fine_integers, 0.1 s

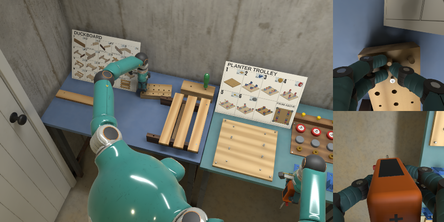R 423 -390 281, -2 1 -100, 83 56 -1, 35, tips 0 -24 143, 12 28 147, -12 29 147. L 487 566 53, 1 0 -100, 86 51 1, 2, tips 0 10 145, 12 -10 146, -12 -7 146. Base. Camera -251 -398 1483, 40 43 -81, 72 -69 -1
42314,-39015,28134,-14609,-27594,37,3503,0,-2352,14330,1152,2841,14669,-1151,2881,14651,48721,56573,5260,15574,27159,69,153,0,985,14524,1152,-1014,14633,-1151,-742,14577,0,0,0

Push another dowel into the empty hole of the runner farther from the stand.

42327,-38984,28275,-14610,-27602,35,2018,0,1089,12583,1151,-351,13458,-1152,-267,13492,48718,56590,5206,15569,27153,63,1158,0,1585,14524,1151,-1514,14633,-1152,-1342,14577,-1,2,-2
